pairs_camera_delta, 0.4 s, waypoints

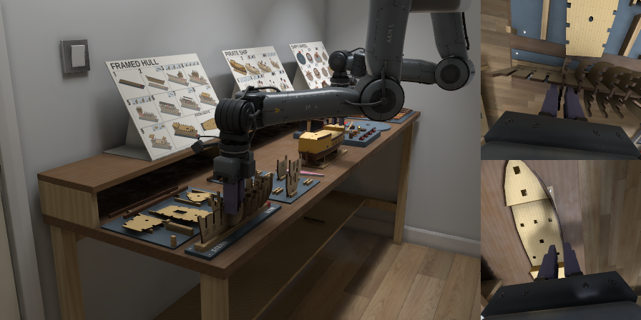R 342 -135 1643, 0 96 28, 86 14 -49, 16. L -14 105 1059, -1 96 29, 52 -24 82, 16. Base. Camera 1277, -1 -96 -28

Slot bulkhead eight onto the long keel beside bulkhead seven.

R: rotation rx=-0.2 ry=+0.5 rz=+0.4 | L: position x=+1 y=-36 z=-6 rotation rx=-0.2 ry=+0.6 rz=-0.1 | base forward=+0 left=+1 turn_left=+0.0
